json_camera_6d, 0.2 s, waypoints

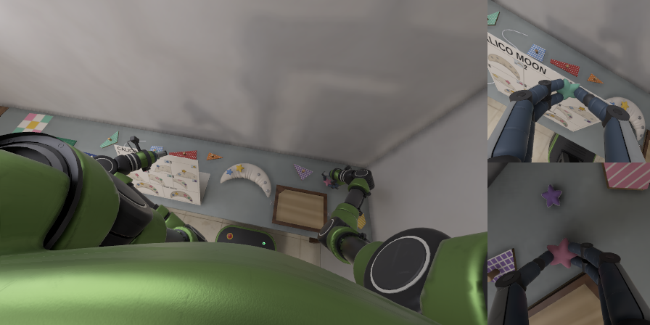R 487 114 994, 8 37 93, 71 63 -31, 22, tips 0 -31 145, 12 7 146, -12 9 147. L -363 -32 741, -4 -17 98, 97 -25 0, 14, tips 0 16 145, 12 -15 146, -12 -15 146. Base. Head 11 64. Camera 985, 0 -44 -90
{"right": {"position": [0.487, 0.114, 0.994], "rotation": [0.701, -0.681, 0.213, 0.709, 0.633, -0.310], "gripper": 0.022, "thumb": [0.000, -0.031, 0.145], "index": [0.012, 0.007, 0.146], "middle": [-0.012, 0.009, 0.147]}, "left": {"position": [-0.363, -0.032, 0.741], "rotation": [-0.243, -0.953, -0.179, 0.969, -0.246, -0.005], "gripper": 0.014, "thumb": [0.000, 0.016, 0.145], "index": [0.012, -0.015, 0.146], "middle": [-0.012, -0.015, 0.146]}, "base": [0.000, 0.000, 0.000], "head": [0.193, 1.119]}

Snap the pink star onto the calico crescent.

{"right": {"position": [0.470, 0.093, 0.952], "rotation": [0.695, -0.687, 0.214, 0.715, 0.628, -0.307], "gripper": 0.007, "thumb": [0.000, 0.002, 0.132], "index": [0.012, -0.016, 0.133], "middle": [-0.012, -0.015, 0.134]}, "left": {"position": [-0.364, -0.032, 0.741], "rotation": [-0.244, -0.953, -0.179, 0.969, -0.247, -0.006], "gripper": 0.000, "thumb": [0.000, 0.003, 0.140], "index": [0.012, -0.001, 0.140], "middle": [-0.012, -0.004, 0.142]}, "base": [0.000, 0.000, 0.000], "head": [0.193, 1.119]}
